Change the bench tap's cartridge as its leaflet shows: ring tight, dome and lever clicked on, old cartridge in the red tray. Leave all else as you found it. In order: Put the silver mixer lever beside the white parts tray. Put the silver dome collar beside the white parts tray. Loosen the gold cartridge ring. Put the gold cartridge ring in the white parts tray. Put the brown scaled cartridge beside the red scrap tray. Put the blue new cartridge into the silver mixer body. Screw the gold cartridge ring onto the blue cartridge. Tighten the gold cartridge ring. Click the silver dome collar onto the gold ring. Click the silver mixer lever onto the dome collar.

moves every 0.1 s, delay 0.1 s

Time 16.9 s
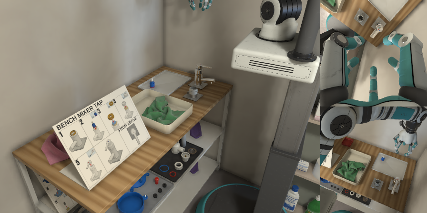C532 R560585663500600499578501562071t500456647i542486646m526535646r474535646l458486647e595493573

R513499515
R507499506
R502498501
R501499499500501500500
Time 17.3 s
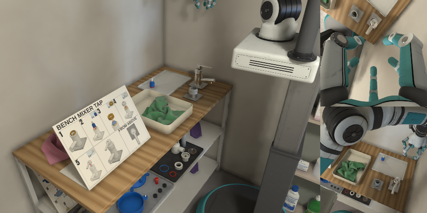C532 R565585670500600500579500561071t500456647i542486646m526535646r474535646l458486647e596496576

hold
hold
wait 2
R500498498
R500498497
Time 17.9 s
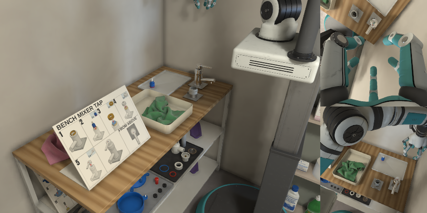C532 R565585670500600500580500560071t500456647i542486646m526535646r474535646l458486647e596496576

hold
hold
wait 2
R500502499e499504500
R500507499e499508500
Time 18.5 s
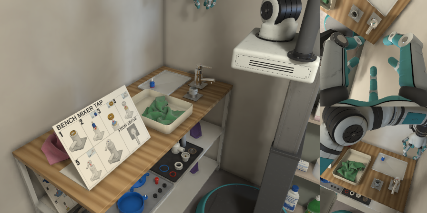C532 R565585669500600500580500560071t500456647i542486646m526535646r474535646l458486647e596496576

R501511498e500513500
R501514498e500516499
R501518498e500520500
R500521499e499522500
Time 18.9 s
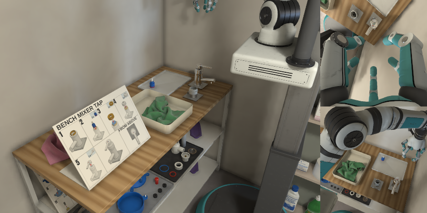C532 R565592669500600500580500560071t500456647i542486646m526535646r474535646l458486647e596503576

R500525499e499523501
R501525499e499522501
R501522498e500521500
R501518498e500520499
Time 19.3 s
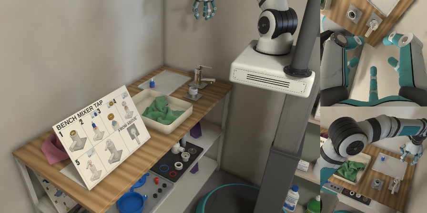C532 R565601669500600499580500560071t500456647i542486646m526535646r474535646l458486647e596510576

R500518498e500520500
R500518499e499520500
R501518499e500520500
R501519499e500520500
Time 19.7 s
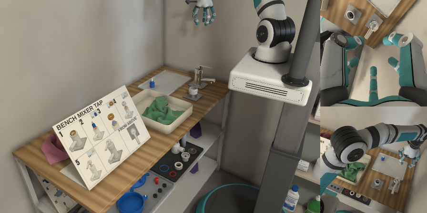C532 R565611669500600500580500560071t500456647i542486646m526535646r474535646l458486647e596521576

R501519498e500520500
R500518498e500520500
R500518498e500520500
R501518499e500520500
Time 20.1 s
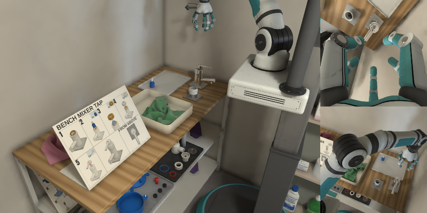C532 R565618669500600500580500560071t500456647i542486646m526535646r474535646l458486647e596527576

R501519499e500520500
R501518499e500520500
R500518498e499520500
R500518498e500520500
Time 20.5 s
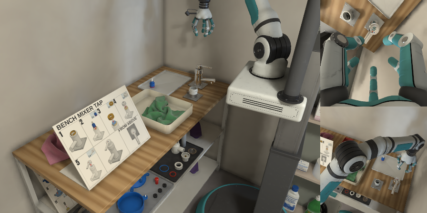C532 R565627669500600500580500560071t500456647i542486646m526535646r474535646l458486647e596535576

R501519499e500520500
R501518499e500520500
R501519499e500521500
R500519498e500521499
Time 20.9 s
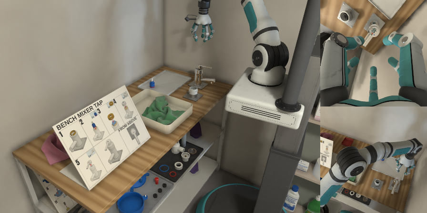C532 R565636669500600500580500560071t500456647i542486646m526535646r474535646l458486647e596546576

R500520498e499521500
R500519499e499521500
R501519499e500521500
R501520499e500521500
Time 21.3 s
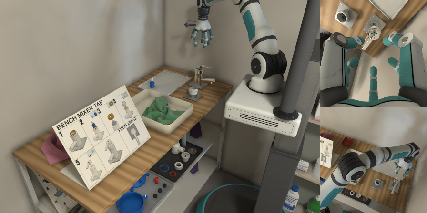C532 R565645669500600500580500560071t500456647i542486646m526535646r474535646l458486647e596555576

R501519499e500520500
R500519499e499520500
R500518498e500520500
R500519498e500521499
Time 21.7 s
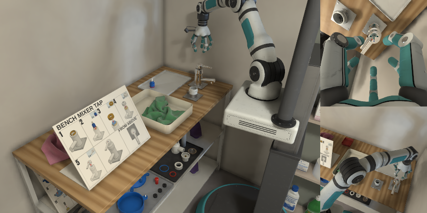C532 R565653669500600500580500560071t500456647i542486646m526535646r474535646l458486647e596561576

R501519499e500521499
R501518499e500521500
R501514499e500520499
R500510499e500516499
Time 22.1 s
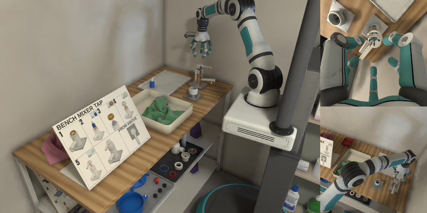C532 R565661669500600500580500560071t500456647i542486646m526535646r474535646l458486647e596572576

R500506499e500510499
hold
hold
R501500498
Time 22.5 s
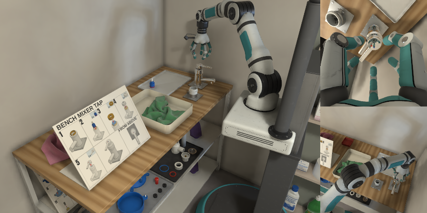C532 R565663669500600500580500560071t500456647i542486646m526535646r474535646l458486647e596575576

hold
hold
R500501499
R501505499
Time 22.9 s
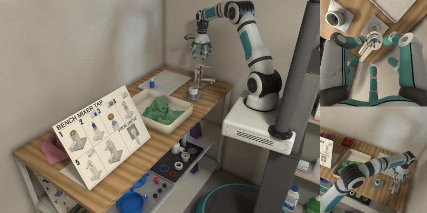C532 R565663669500600500580500560071t500456647i542486646m526535646r474535646l458486647e596575576

R501515500
R501523500501499500500
R501526500
R501524499t500502500i499500501m499500501r501500501l502501500
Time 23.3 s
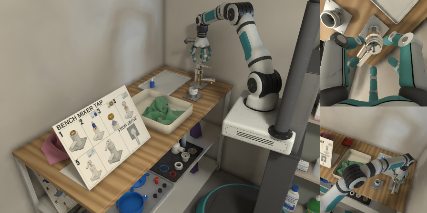C532 R565672670500600500579500561071t500456647i542486646m526535646r474535646l458486647e595577578

R501522499t500506500i496502501m497497501r503497501l505502500
R501519499t500509500i493503500m495494500r505494500l508503500
R500513499t500511500i490504500m494491500r506491500l510503500
R500507498t500511500i489504500m493490500r507490500l511503500
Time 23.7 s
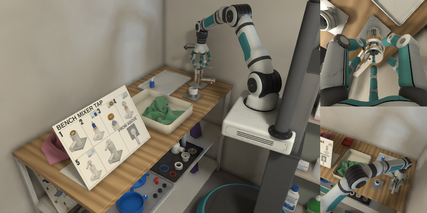C532 R565680670500600500579500561061t500463647i538488647m523532647r477532647l463488647e595579579

R500502499t500508500i488504500m493490500r507490500l511504500
Rt500506500i493502500m497495500r503496500l505502500
Rt500504500i495501500m497496500r503496500l505502500
Rt500507497i491503496m494492496r506492496l509503496
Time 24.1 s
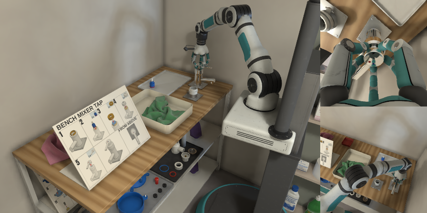C532 R565681670500600500579500561040t500473647i527491647m517523647r483523647l474492647e594580580

Rt500519490i475508486m484478485r516478485l525508486
Rt500528482i463512473m477468472r523468472l537512473
Rt500526484i466511477m478470476r522470476l534511477
Ri466511476m478470475r522470476l534511476
Rt500528482i464512473m477467472r523468472l536511473
Ri463513472m476466471r524467471l537512472
Rt500529481
R501496500i462513471m476466470l538512471
Rr524467470
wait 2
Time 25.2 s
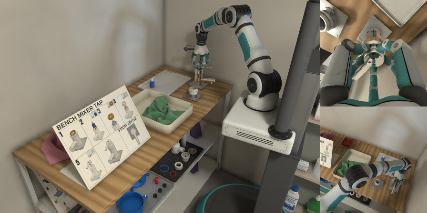C532 R565682670500600500579500561037t500475646i525492646m516522646r484522646l475492646e594580580

R501494500
R501490500
R500482500
R498480500t500530480m476465469r525467469
R486480503500497499500
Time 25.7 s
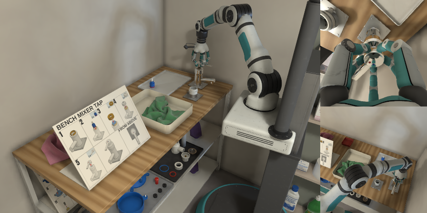C532 R565676670500600501579500561037t500475646i525492646m515522646r484522646l476492645e595578579

R474484507500491499500i461514470r525466469l539512470
R467492509500474500500
R467500510500457500500
R464508511500449500500m476464468
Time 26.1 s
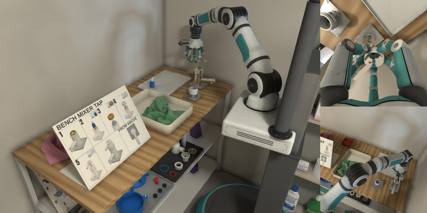C532 R552673674500600501552499585037t500475646i525492646m515522646r484522646l476492645e589584582

R461513512500448500500
R461519512500449500500
R464526511501453500500
R470541509502469501500
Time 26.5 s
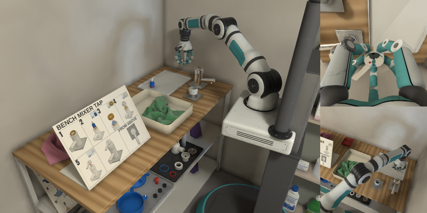C532 R536681679500600500481500598037t500475646i525492646m515522646r484522646l476492645e580601589

R476553506503487501500
R487557503502497501500
R496553501502500501500
R501540500
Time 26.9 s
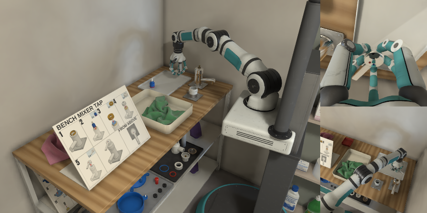C532 R529702681499600502469498595037t500475646i525492646m515522646r484522646l476492645e576613592

R502527499
R501515499
R501510498
R500505499
